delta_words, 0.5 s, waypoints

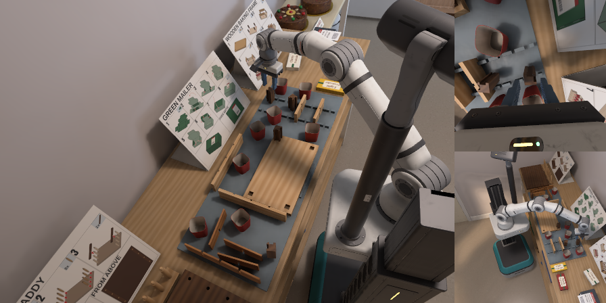R 48 916 1052, 0 100 0, -77 0 64, 41. Base. Camera 1033, -12 79 61, 99 15 0

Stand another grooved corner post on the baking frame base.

R down 46 tipaway 0 B500500500
